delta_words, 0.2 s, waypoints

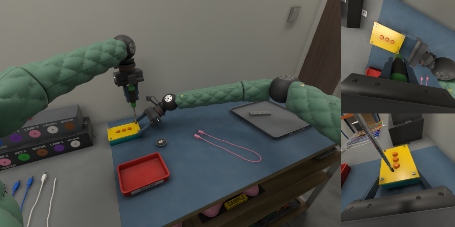R -184 454 644, -81 47 -35, -39 1 92, 100. L -180 289 631, 0 100 0, 84 0 54, 29. Base. Camera 487, -2 51 86, 100 4 0

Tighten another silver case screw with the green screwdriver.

R down 1 tipaway 0 close 12 L right 9 down 1 near 12 ccw 27 close 19 B500500500
